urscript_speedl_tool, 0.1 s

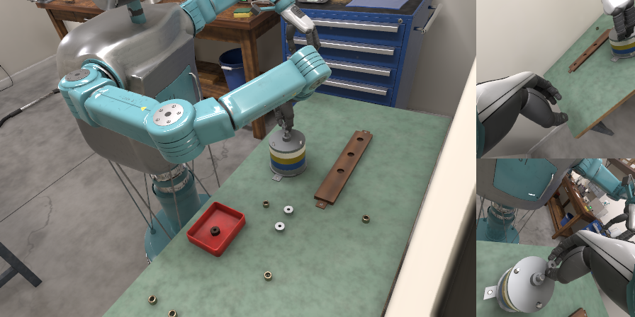R 54 498 690, 0 100 0, -25 0 97, 15, tips 15 32 124, 24 62 126, 6 62 125. L 132 436 955, 0 100 0, -80 0 61, 30, tips 15 -24 125, 23 -70 126, 6 -69 125. Base. Camera 606, -9 65 75, 99 14 0

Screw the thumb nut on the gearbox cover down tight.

speedl(in_tool([0.006, 0.005, 0.003, 0.00, 0.00, 1.58]), a=5) # right
rq_move(254) # right
set_thumb([0.000, 0.000, 0.000]) # right
set_index([-0.001, -0.012, -0.002]) # right
set_middle([0.008, -0.011, -0.003]) # right
speedl(in_tool([0.000, 0.000, 0.000, 0.00, 0.00, 0.00]), a=5) # left
rq_move(174) # left
set_thumb([0.000, 0.000, 0.000]) # left
set_index([0.000, 0.000, 0.000]) # left
set_middle([0.000, 0.000, 0.000]) # left
set_base([0.000, 0.000, 0.00])
